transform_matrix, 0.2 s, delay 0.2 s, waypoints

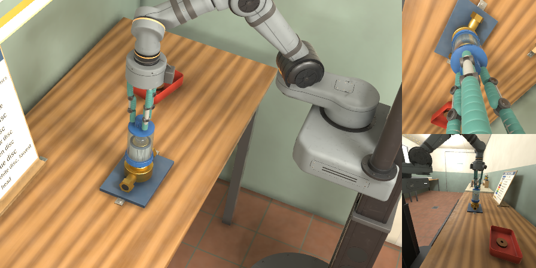R 555 241 221, 0 0 -100, 28 96 0, 34. Camera 17 1475 1394, 21 -71 -67, -92 -38 12
matrix: -0.961 0.277 -0.002 0.555 0.277 0.961 -0.001 0.241 0.002 -0.001 -1.000 0.221; gripper: 0.034

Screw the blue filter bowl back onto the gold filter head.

matrix: -0.959 0.282 -0.001 0.554 0.282 0.959 -0.003 0.240 0.000 -0.003 -1.000 0.209; gripper: 0.027
